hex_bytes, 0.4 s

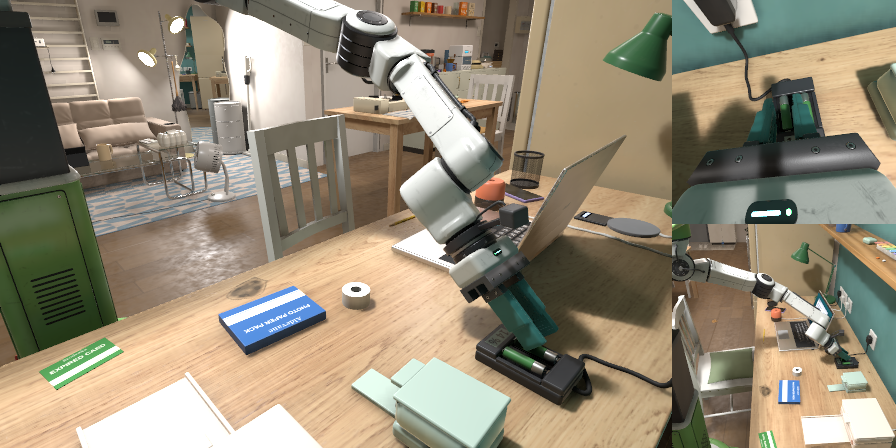R 249 330 425, 51 64 -57, -75 0 -67, 26. Camera 380, -1 39 92, 100 2 0

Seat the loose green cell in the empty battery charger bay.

8D680650E80A7FF7F7280
